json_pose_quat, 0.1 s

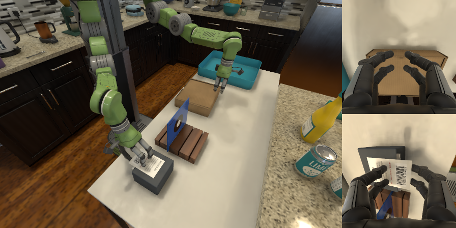R 508 -475 902, 35 0 -94, -94 0 -35, 49, tips 18 -33 147, 18 32 147, -18 32 147, -18 -33 147. L 631 98 926, 0 1 -100, 7 -100 -1, 22, tips 18 19 146, 18 -19 146, -18 -19 146, -18 19 146. Base. Camera 764 -697 1443, -35 63 -69, 86 51 2
{"right": {"position": [0.508, -0.475, 0.902], "rotation": [0.126, -0.698, 0.695, -0.123], "gripper": 0.049, "thumb": [0.018, -0.033, 0.147], "index": [0.018, 0.032, 0.147], "middle": [-0.018, 0.032, 0.147], "ring": [-0.018, -0.033, 0.147]}, "left": {"position": [0.631, 0.098, 0.926], "rotation": [0.004, -0.999, -0.033, -0.001], "gripper": 0.022, "thumb": [0.018, 0.019, 0.146], "index": [0.018, -0.019, 0.146], "middle": [-0.018, -0.019, 0.146], "ring": [-0.018, 0.019, 0.146]}, "base": [0.000, 0.000, 0.000]}

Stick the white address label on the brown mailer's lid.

{"right": {"position": [0.517, -0.474, 0.904], "rotation": [0.126, -0.697, 0.694, -0.125], "gripper": 0.044, "thumb": [0.018, -0.030, 0.147], "index": [0.018, 0.029, 0.146], "middle": [-0.018, 0.029, 0.146], "ring": [-0.018, -0.029, 0.146]}, "left": {"position": [0.630, 0.098, 0.926], "gripper": 0.023, "index": [0.018, -0.020, 0.146]}}
